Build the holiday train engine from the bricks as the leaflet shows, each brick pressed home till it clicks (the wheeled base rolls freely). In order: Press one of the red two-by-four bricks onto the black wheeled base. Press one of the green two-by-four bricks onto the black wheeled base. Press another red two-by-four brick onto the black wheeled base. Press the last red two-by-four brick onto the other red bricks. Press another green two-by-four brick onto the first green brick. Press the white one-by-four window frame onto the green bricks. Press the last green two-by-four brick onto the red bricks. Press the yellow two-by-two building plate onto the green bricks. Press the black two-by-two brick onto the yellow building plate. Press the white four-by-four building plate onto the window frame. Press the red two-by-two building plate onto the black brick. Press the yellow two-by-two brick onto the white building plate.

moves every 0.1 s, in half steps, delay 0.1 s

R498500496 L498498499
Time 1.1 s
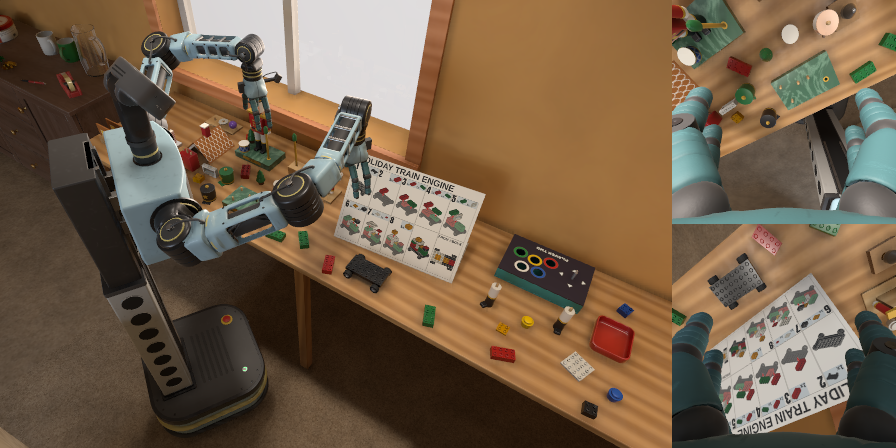C546 R515711496500600500457500590112t519434631i519566631m481566631r481434631e481669428 L441707567500600499543499410112t519566631i519434631m481434631r481566631e368666588

R497504498 L500504497
R498516499e499518504 L500516497e503516500
R498532499e499536504 L498534496e503534500
R500552497e500552503 L498550499e503550500
R500566497e502562501 L498564499e502560501
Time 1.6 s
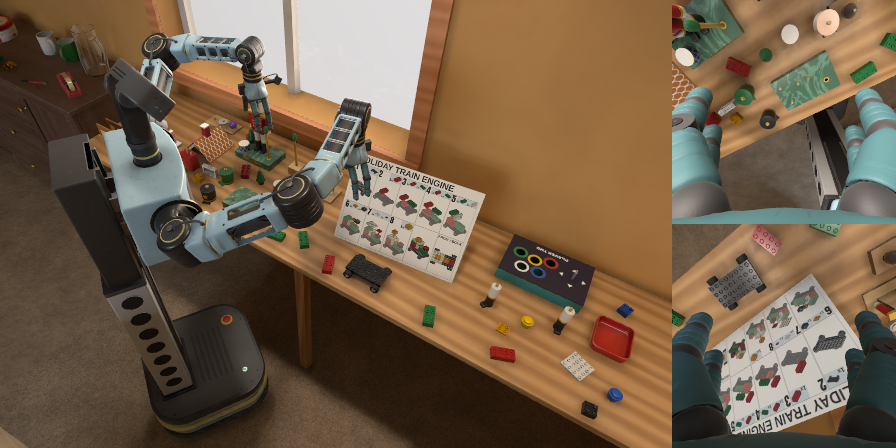C546 R515713496500600500457500590112t519434631i519566631m481566631r481434631e481671428 L441709567500600499543499410112t519566631i519434631m481434631r481566631e368668588

R500566497e502564501 L498566499e502562501
R498562499e502562501 L497564498e502560501
R497554498e500556503 L498556496e503554500
R497552498e500554503 L500550497e503552500
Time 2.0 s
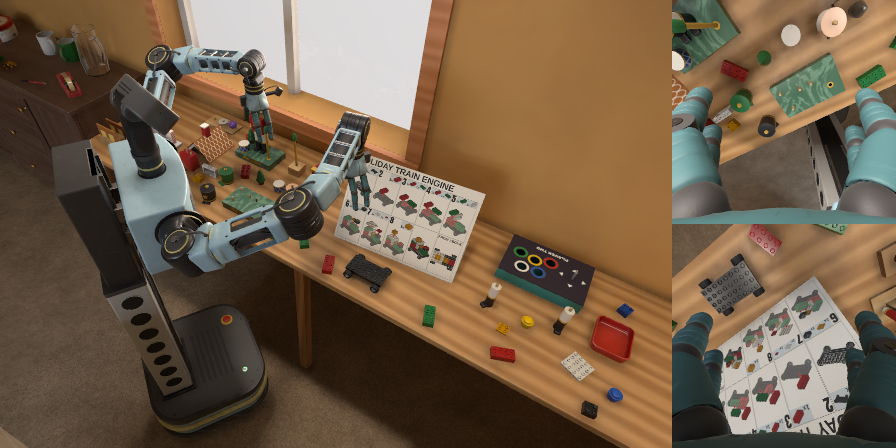C546 R515724496500600500457500590112t519434631i519566631m481566631r481434631e482681428 L441720567500600499543499410112t519566631i519434631m481434631r481566631e368677588

R498552496e500554503 L500550497e503552500
R500548497e499554504 L498548499e503552500
R500538497e498550506 L498538499e504548498
R498522499 L498522499
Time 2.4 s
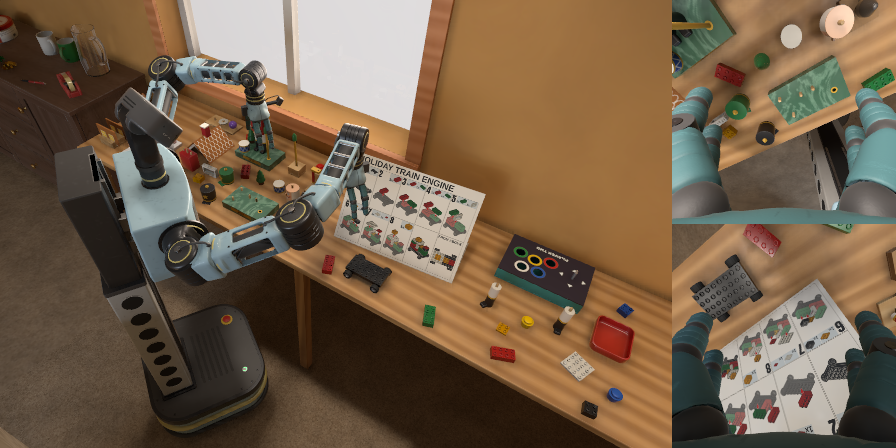C546 R515732496500600500457500590112t519434631i519566631m481566631r481434631e482689428 L441728567500600499543499410112t519566631i519434631m481434631r481566631e368686588

hold
hold
hold
hold
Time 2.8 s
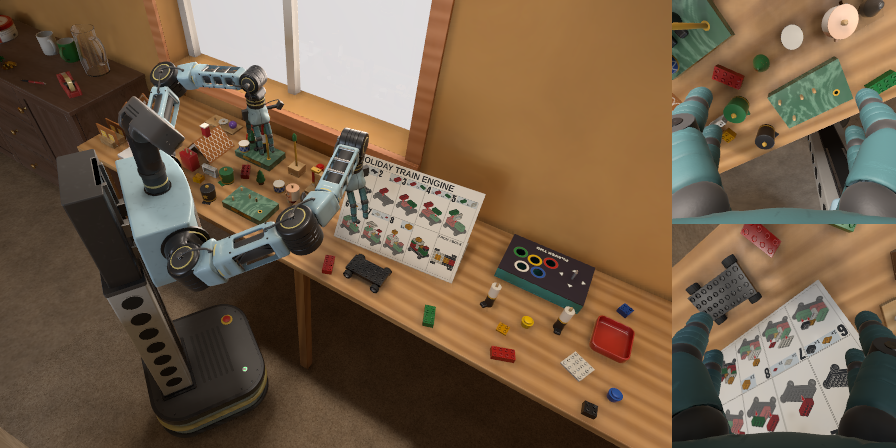C546 R515735496500600500457500590112t519434631i519566631m481566631r481434631e481693428 L441731567500600499543499410112t519566631i519434631m481434631r481566631e368690588

R498502496500496500500t500501500i500499500m500499500r500501500 L500504493500502500500t500499500i500501500m500501500r500499500
R493510490500474500500t500512500i500488500m500488500r500512500 L508518466500514500500t500488500i500512500m500512500r500488500
R486520485500450500500 L517538433500528500500
R483530480500432500500t500511500i500489500m500489500r500511500 L527556399500542500500t500489500i500511500m500511500r500489500
R482532477500422500500t500509499i500490499m500490499r500510499 L536568377500552500500t500489500i500511500m500511500r500489500e576482481
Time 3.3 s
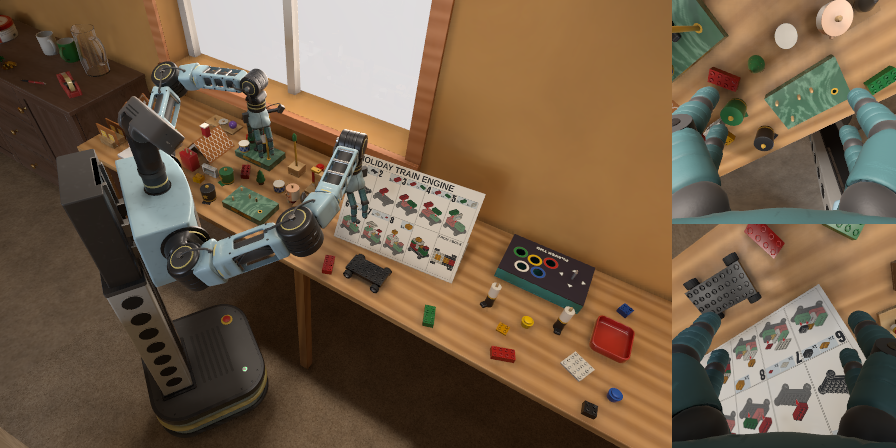C546 R514737496500600500447500585098t519443632i519558632m481558632r481442632e482694427 L442733564500600499538499407099t519557632i519442632m481442632r481558632e370689588

R482534477500420500500t500508501i500487502m500487502r500513502 L537576366500558500500t500489500i500511500m500511500r500489500e590480472
R482534477500418500500t500503500i500497500m500497500r500503500 L537578361500560500500t500489500i500511500m500511500r500489500
R481534479500418500500t500509500i500487500m500487500r500513500 L537580361498560499500t500489500i500511500m500511500r500489500
R481532479500418500500t500520499i500472497m500472497r500528497 L537580361498560499500t500489500i500511500m500511500r500489500
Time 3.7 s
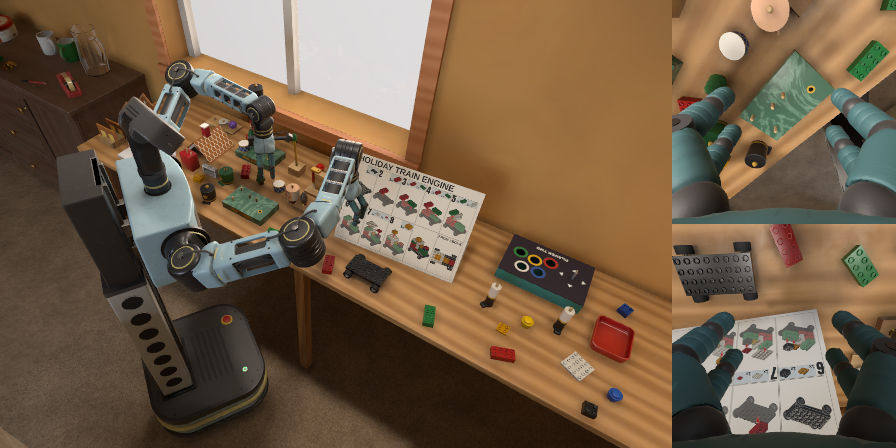C546 R511742492500600500416500554078t519452632i519546632m481546632r481454632e483697421 L448745544499600501509501400074t519544631i519454631m481454631r481546631e384686584

R478532479500418500500t500505500i500494500m500494500r500506500 L537580361497560498500t500491500i500511500m500511500r500489500
R479532477500418500500t500492500i500510499m500510499r500490499 L536578363497560498500t500495500i500504500m500504500r500496500e617514432
R479532477500418500500 L532570375497554498500t500497500i500505500m500505500r500495500
R481534479500418500500 L525558395498544499500t500496499i500505499m500505499r500495499
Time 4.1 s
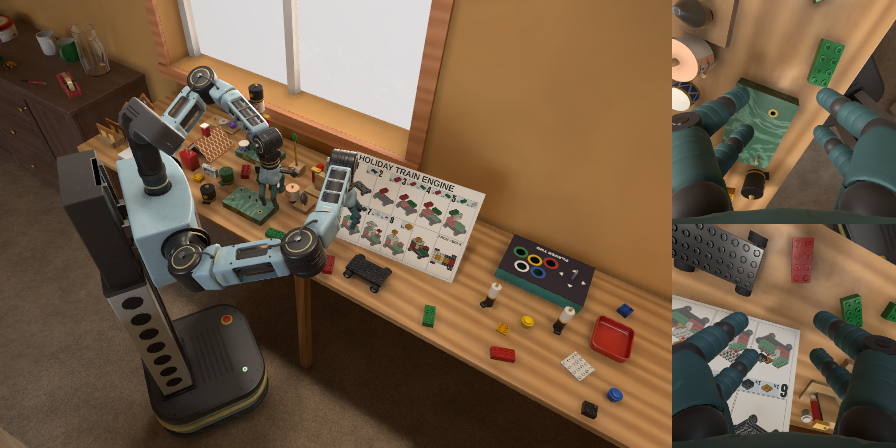C546 R508747489501600500401501511059t519460632i519535632m481535632r481465632e484700416 L454758522499600501476500403052t519533631i519465632m481465632r481535632e402687575

R480534480500420500500 L517538430498530499500t500492498i500512498m500512498r500488498
R480532480500420500500 L507520463t500500499i500501500m500501500r500499500
R480532480499420502500 Lt500502500
R480532480499418502500 Lt500504501
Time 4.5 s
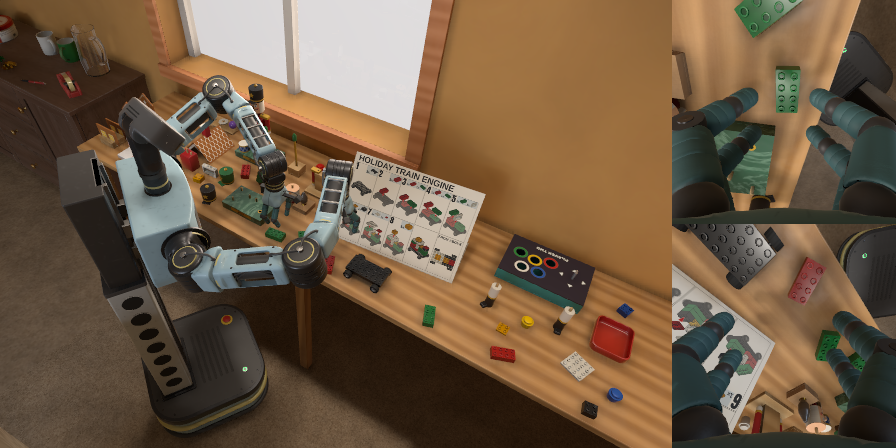C546 R506753486501600500406501467080t519452632i519548631m481548631r481452631e484703412 L458765509499600501458500409039t519528630i519472630m481472630r481528630e413689567

R480532480500418500500e500514480 Lr500502500
R480534480500418500500e498510476 Li500499500m500499500
R480532480500418500500e498512479
R478532479500418500500
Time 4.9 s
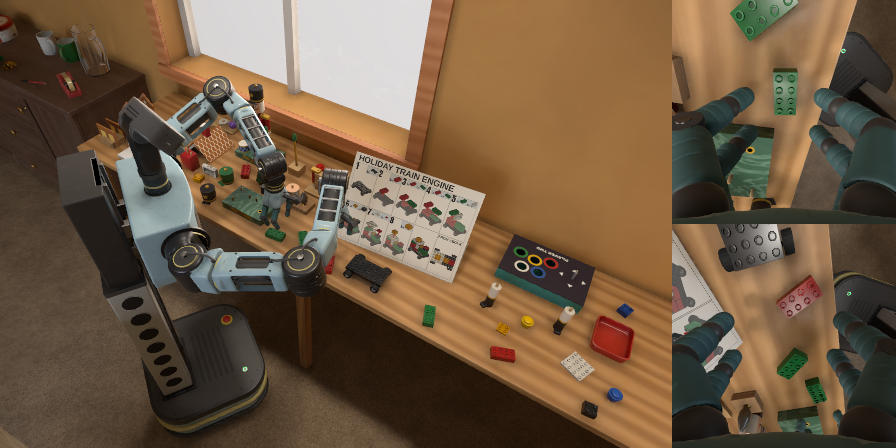C546 R503758482500600500430500429080t519452632i519548631m481548631r481452631e484706408 L458765508500600500457500410048t519532631i519468631m481468631r481532631e414690567

R480532480500418500500
R480532480500422500500
R485522487500444500500
R490512493
